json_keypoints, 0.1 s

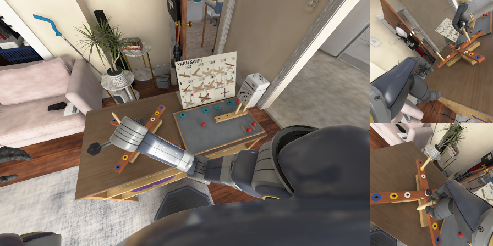R 392 93 193, -1 -1 -100, 99 17 -1, 3, tips 15 33 124, 16 57 125, 7 45 63, -10 43 56, -22 41 51. L 382 473 244, 26 -31 -91, -58 70 -41, 56, tips 15 -11 125, 21 -82 126, 4 -82 125, -13 -83 122, -27 -84 109. Base. Head -19 56. Camera 100 -20 670, 53 -18 -83, -32 -95 0
{"right": {"points": [392.9, 93.8, 313.0, 380.7, 91.2, 193.1, 403.2, 95.1, 192.9], "thumb": [14.8, 33.1, 124.0], "index": [15.9, 57.0, 125.4], "middle": [6.8, 44.7, 63.1], "ring": [-10.4, 42.5, 56.2], "little": [-21.8, 41.5, 51.1]}, "left": {"points": [350.2, 510.3, 353.7, 359.7, 499.4, 228.7, 404.0, 445.9, 259.9], "thumb": [15.0, -11.0, 124.7], "index": [21.1, -82.4, 125.7], "middle": [4.2, -82.1, 125.2], "ring": [-12.6, -82.8, 121.8], "little": [-27.0, -84.3, 109.0]}, "base": [0.0, 0.0, 0.000], "head": [-0.329, 0.976]}

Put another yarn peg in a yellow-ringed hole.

{"right": {"points": [384.7, 148.3, 312.6, 374.0, 146.6, 192.7, 393.7, 150.0, 192.6], "thumb": [16.3, 47.1, 119.7], "index": [17.9, 43.3, 120.4], "middle": [6.7, 44.7, 62.9], "ring": [-10.6, 42.8, 55.8], "little": [-21.3, 41.0, 51.3]}, "left": {"points": [350.1, 510.4, 353.7, 359.6, 499.5, 228.6, 404.0, 446.0, 259.9], "thumb": [14.9, -11.1, 124.7], "index": [21.1, -82.7, 125.6], "ring": [-12.6, -83.0, 121.8], "little": [-27.0, -84.5, 109.0]}, "base": [0.0, 0.1, 0.000], "head": [-0.327, 0.975]}
